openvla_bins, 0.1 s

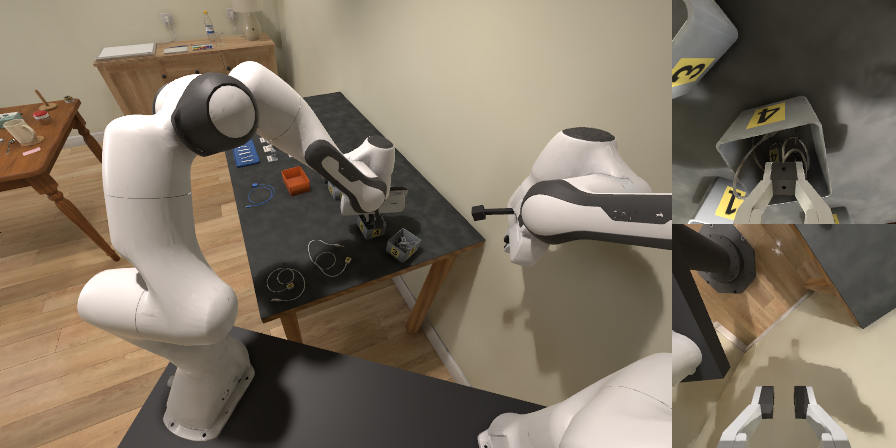R 411 44 663, 0 68 73, 36 -68 64, 17. L 116 -21 927, 0 68 73, -100 7 -6, 1. Camera 714, 0 -68 -73

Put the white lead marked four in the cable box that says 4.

128 128 128 128 128 128 54 127 128 130 129 106 104 0
